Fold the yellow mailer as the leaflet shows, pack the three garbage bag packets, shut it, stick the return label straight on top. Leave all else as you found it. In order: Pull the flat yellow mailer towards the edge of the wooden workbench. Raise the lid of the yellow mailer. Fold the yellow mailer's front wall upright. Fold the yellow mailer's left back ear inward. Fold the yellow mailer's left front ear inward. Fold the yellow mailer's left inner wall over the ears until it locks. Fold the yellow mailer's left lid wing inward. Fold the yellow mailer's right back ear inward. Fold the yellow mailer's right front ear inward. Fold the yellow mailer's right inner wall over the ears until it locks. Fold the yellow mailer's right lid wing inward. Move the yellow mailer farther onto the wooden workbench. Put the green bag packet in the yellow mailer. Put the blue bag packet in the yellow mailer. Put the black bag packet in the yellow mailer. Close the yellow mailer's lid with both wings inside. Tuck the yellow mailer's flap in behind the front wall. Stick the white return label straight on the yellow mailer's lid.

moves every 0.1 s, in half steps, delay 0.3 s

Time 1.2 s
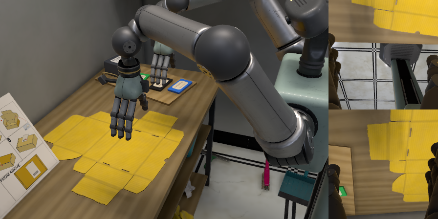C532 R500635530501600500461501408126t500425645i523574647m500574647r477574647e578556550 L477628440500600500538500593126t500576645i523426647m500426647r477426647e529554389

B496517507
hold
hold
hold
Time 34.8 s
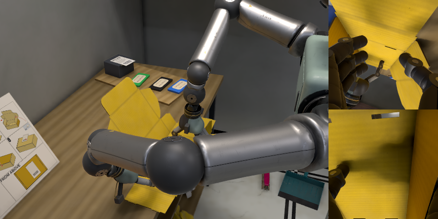C532 R523691491496600501591504460101t500439645i523558646m500558646r477559646e558573539 L479680438545570555411527538046t500533645i523469647m500470646r477469647e506591356

Rm500499500 L457514537508494488500
L498506548
L532502545
L555500523502500504500
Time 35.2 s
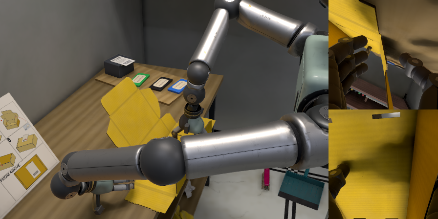C532 R523691491496600501591504460101t500440645i523558647m500559647r477558647e558572539 L463686443553554565415537538046t500533645i523469647m500470646r477469647e501605374

L565496501504496509500
Rt500504501 L569490489507490517500e526490375
L569488493507486523500
L563484507509482527500
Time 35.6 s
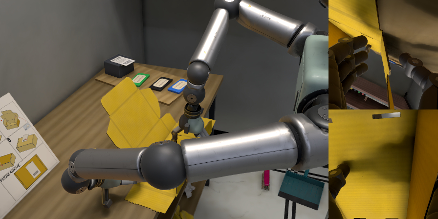C532 R523691491496600501591504460100t500440645i523558647m500558647r477558647e558572539 L471686450552553567414535538046t500533645i523469647m500470646r477469647e501608374

L559486523510480529500
L553488541510478529500t500498499
L546494555507478523500
Rr500501499 L537498563504480516500
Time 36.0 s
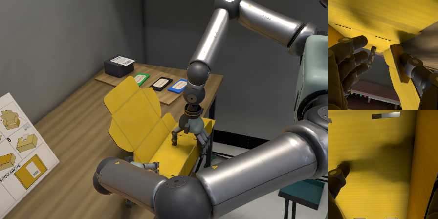C532 R523692491496600502591505459100t500440645i523558647m500558647r477558647e558572539 L484684450533557575406517528046t500533645i523469647m500470646r477469647e509607347

Ri500500499 L528502568501482508500
Rm500500499 L520506570502484504500e482516535
Rt500505501 L513506557501488502500e482512535
L506502530500494500500e489506522
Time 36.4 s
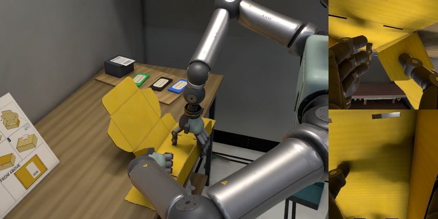C532 R523692491496600501591505459100t500440645i523558647m500558647r477558646e558573539 L492683462512558581401501513044t500532645i523469647m500470646r477469647e514610339

L499498487497504499500
L496494437490516502500
Ri500500501r500499501 L493494403483524505500t500501501
Rm500500501 L490494396474530506500
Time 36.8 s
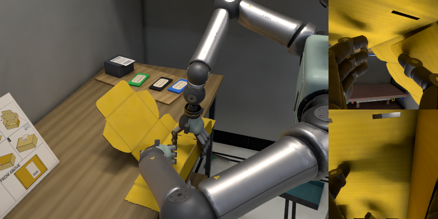C532 R523692491496600502591505460100t500440645i523558646m500558646r477559646e558572539 L494683471506558582400500507044t500531644i523469647m500470646r477469647e511613345

Ri500500501 L486494398466532507500
Rm500500501 L485496400460534508500e489440511
L490502407458534502500e481440532
Rr500499500 L502512421455530490500
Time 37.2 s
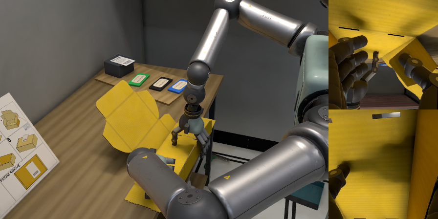C532 R523692491496600502591505459100t500440645i523558646m500558646r477559646e558572539 L493683453516567573402499522045t500532645i523469647m500470646r477469647e514606338

L524516436456524483500
L553514446466518486500
L566510471479510491500
Ri500499500 L554504515491504495500
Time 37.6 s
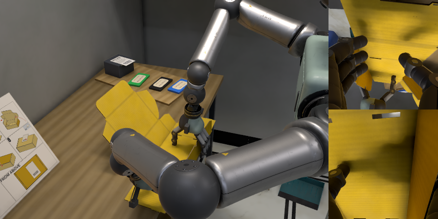C532 R523692491496600502591505459101t500440645i523558647m500558647r477558647e558573539 L493684431532585541411512545045t500532645i523469647m500470646r477469647e511594343

Rm500499500 L526502548497502497500
L499502556
L478504552
L463502546
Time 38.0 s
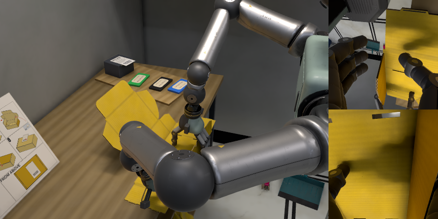C532 R523692491496600502591505459101t500440645i523558647m500558647r477558647e558573539 L504686428540587528416523548045t500532645i523469647m500470646r477469647e509592348

Rt500505501 L459500547
L467498557498500501500
L483494565492502501500e482488583
Rt500506501r500501500 L503492570484502502500r500505500
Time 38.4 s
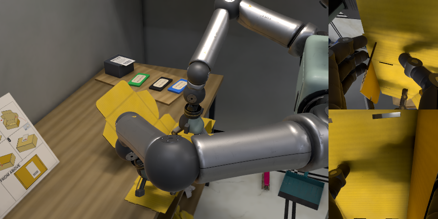C532 R523692491495600502591505459100t500440645i523558647m500558647r477558647e558573539 L499687438540587527416524549045t500532645i523469647m500470646r477468647e505593359

Rt500507501 L511490558481502501500r500505499
L508494531
Rt500508501 Lr500504499
hold
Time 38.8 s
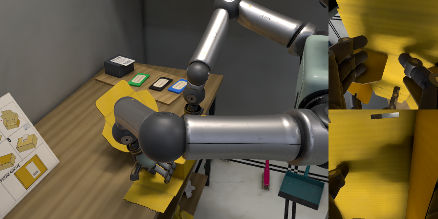C532 R523692491496600502591505459102t500439645i523558647m500558647r477558647e558572539 L495686452540590519417527548045t500532645i523469647m500470646r477467647e501591376

Rr500499500
Rt500509501 Lr500499501
L503498503498500501500
Rt500510502 L518494517487502499500
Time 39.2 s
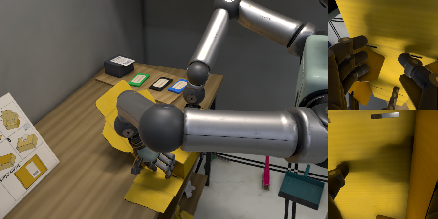C532 R523692491496600502591505459102t500439644i523558647m500558647r477559647e558572539 L496686454540590516417529547045t500532645i523469647m500470646r477471646e501590382

Rm500500499 L535490533475504497500r500498500
R507512501498498494500 L554490536471504497500r500497500
Rt500510502 L560490525473502498500
R506512500t500510502 L543494510483502501500r500497500
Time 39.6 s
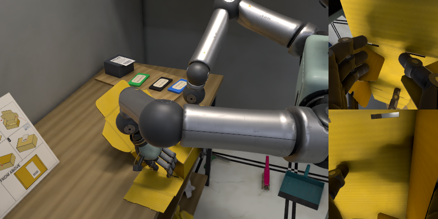C532 R523692491496600502591505459102t500439644i523558647m500558647r477558647e558573539 L498685456541591510417532546045t500532645i523469647m500470646r477472647e501590385

hold
Ri500499500m500499501 L506500500499500498500t500500499
Lm500498501r500495501
Lr500494501
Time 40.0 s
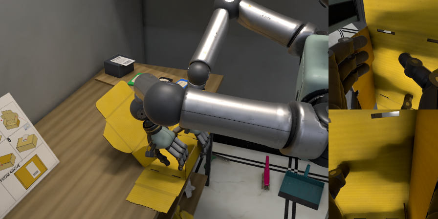C532 R523692491495600502592505460101t500440645i523558647m500558646r477558646e558572539 L507683460542591496418540542044t500532645i523469647m500471646r477472646e502587400

hold
Lm500498501r500493501
Rr500498501 Lm500497501
Rm500499501 L500502496503500501500t500502501i500499500m500496501r500491501
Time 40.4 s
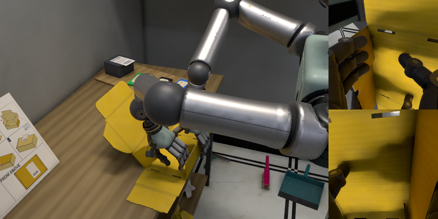C532 R523692491495600502592505461101t500440645i523558647m500558646r477559646e558572539 L507683460543590495419541542044t500532644i523469647m500471647r477472646e502587400

L469508476522498502500t500506501i500495500m500492500r500486501
L433514447546496501500t500509500i500492500m500488499r500482500
Rt500509501 L429510412548490506500t500511500i500490500m500489499r500481499
Rm500499500 L454500393536486513500t500511500i500489500m500490499r500488499
L473492398524476527500t500512500i500488500m500491500r500494500e542502323
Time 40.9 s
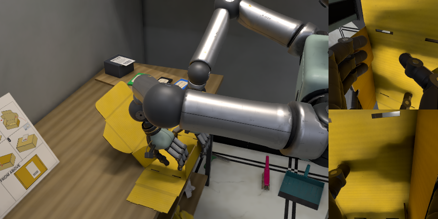C532 R523692491495600501592505461100t500441645i523558647m500558647r477558647e558572539 L504684459542591501418538544049t500534645i523468647m500467648r477467647e501588395

L485488411516464539500t500512500i500488500m500490500r500496500e562502334
Re493508492 L490484422513458542500t500513500i500488500m500489500r500494500e573508351
L489484425511456543500t500511500i500490500m500490500r500493500
Rr500500499 L491490426509456542500
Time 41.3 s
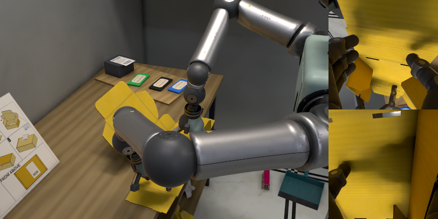C532 R522692491495600502592505460099t500441645i523558647m500558647r477557647e558572539 L493685439530590531411515542073t500545645i523456647m500455647r477450646e506592356

L499498425508456540500
Rt500508502 L519518421504454535500
Rt500508501m500500499r500501500 L536536420501456528500
L531528448500472515500
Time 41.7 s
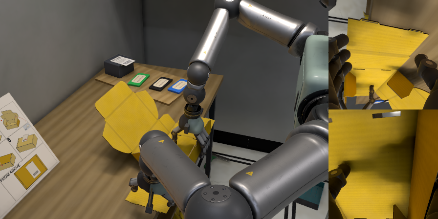C532 R523692491495600502592505460099t500441645i523558647m500557647r477557647e558572538 L490682422488590542402482511097t500558645i523443647m500443647r477443647e523595326

Rt500507501 L512510482
Rm500501500
hold
hold
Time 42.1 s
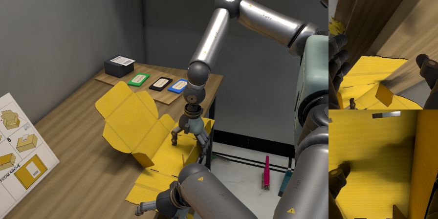C532 R523692491495600502592505460099t500441645i523558647m500557647r477558646e558572538 L494687407460584536408464484099t500559645i523442647m500442647r477442647e540601312

Rt500506502
Ri500501500 L503498501500498500500
hold
hold
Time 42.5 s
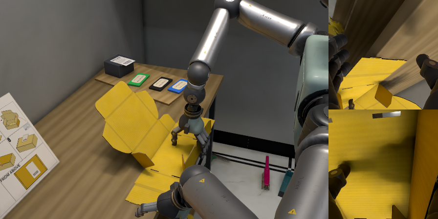C532 R523692491495600502592505460100t500441645i523558647m500558646r477558646e558572538 L495687406459584535409463482100t500559645i523442647m500442647r477442647e540601312

Rt500506501r500499501 L501498502
Ri500499500
Rm500499501
R507510501495500489500t500502501i500502500m500503501r500503500
R508508499493500483500t500501501i500503500
R510506498493500483500t500501501i500503500m500503500r500503500
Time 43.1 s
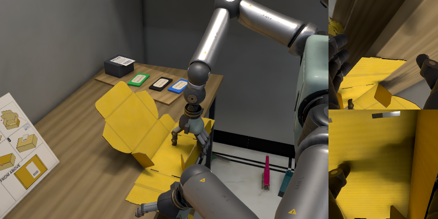C532 R523692491495600502592506460100t500441645i523559647m500558646r477558647e558572538 L495687406458584535409463481100t500559645i523442647m500442647r477442647e540601312

Rt500501501r500502500
R506510500496500491500t500502501
hold
Rm500499500
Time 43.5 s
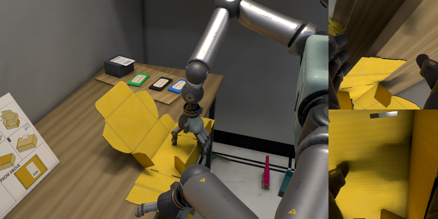C532 R523691491499600500592501460106t500438645i523561647m500562647r477561647e558572539 L495687406458584535409463481100t500559645i523442647m500442647r477442647e540601312

Rt500503501
Rr500499500
hold
hold
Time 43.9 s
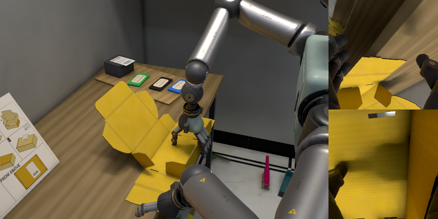C532 R524691491500600500592500460108t500436645i523561647m500562647r477562647e558572539 L495687406458584535409463481100t500559645i523442647m500442647r477442647e540601312

Rt500504501r500499499 L503526503
L506548504500498500500
L507536501
L502510504
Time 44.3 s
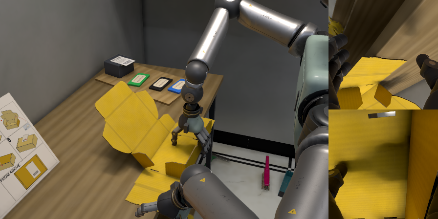C532 R524691491500600500592500460108t500436645i523561647m500561647r477561647e558572539 L495687406458584535409463481100t500559645i523442647m500442647r477442647e540601312

Rt500504501 L488500513
Rr500500501 L475498523
Rt500505501 L468498528e459490532
L470494527
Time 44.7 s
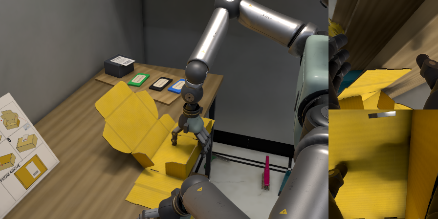C532 R523691491500600500592500460107t500436645i523561647m500561647r477561646e558572539 L495694407458584534409463481100t500559645i523442647m500442647r477442647e538603313

Rt500505501 L481476517
Rm500499499 L494458507501500502500
Rt500506501 L497460503512504504500
L495472504523506504500
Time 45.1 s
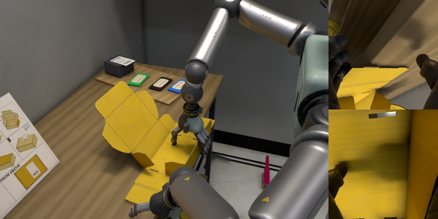C532 R523691491500600500592500460107t500436645i523561647m500561647r477561647e558572539 L489693412458584534409463481100t500559645i523442647m500442647r477441646e531601319

Rt500506502m500501500 L493480503528506504500
R507510501t500507502 L490478506529504503500r500502501
L492474507530502500500r500503501
Rt500508502 L494472511533500495500
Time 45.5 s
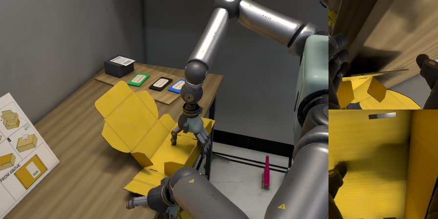C532 R523691491500600500591500460107t500436644i523561647m500560646r477561647e558572538 L487686413458579545409463479100t500559645i523442647m500442647r477440646e537601314

Rt500509502 L489480515533502491500
Ri500499500 L480488521535508490500r500504500
Rt500510502 L479494524534510488500
L479496524533510486500r500504500
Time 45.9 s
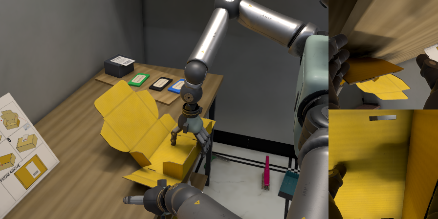C532 R523691490500600500592500460109t500435644i523561646m500561646r477561647e558572538 L485681415459567562409470473100t500559645i523442647m500442647r477440647e546603309

Rt500511502 L480494525530510483500
Rt500512502 L484494530527508480500
L487496536520508475500
L485498538515510468500r500500501e445502540
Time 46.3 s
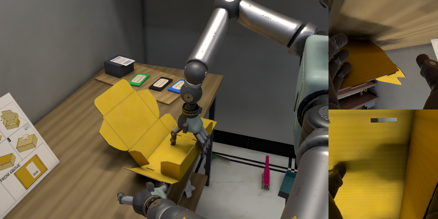C532 R523691491500600500592500460109t500434644i523561646m500561646r477561647e558572538 L480679420470552580405486474100t500560645i523442647m500442647r477443647e543604310

Rt500513503i500500501 L486498540512510467500r500499500e443500545
L487498542510512468500r500498500e449508545
L486496549508518473500e441506557
Rt500514502 L480490558504524479500r500498500e434506570
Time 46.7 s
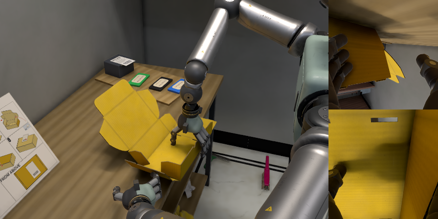C532 R523691491500600500592500460109t500435644i523561646m500561646r477561647e558572538 L477679428486544589402510480100t500560645i523442647m500442647r477445647e534605316

Ri500498500 L477486566503530481500r500498500
L478488567501532482500r500498500
Rt500514502 L478486567502532484500r500498500
L482486566505532485500
